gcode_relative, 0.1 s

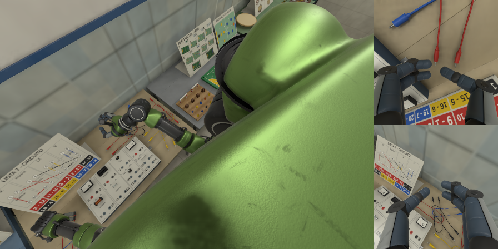R 537 4 399, 83 38 -41, 53 -78 33, 22, tips 0 -20 145, 12 19 147, -12 19 147. L 474 495 55, 0 0 -100, 61 79 0, 15, tips 0 17 129, 12 -15 131, -12 -15 131. Base. Head -49 66. Camera 71 -45 1000, 27 -31 -91, -76 -66 0

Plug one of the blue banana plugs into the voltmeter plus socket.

T1 G91 G1 X-0.4 Y0.4 Z0.2 A0.0 B0.0 C0.0 S22.6
T2 G91 G1 X0.0 Y0.0 Z0.0 A0.0 B0.0 C0.0 S15.4
M100 (base) 0.1 -0.2 -0.5
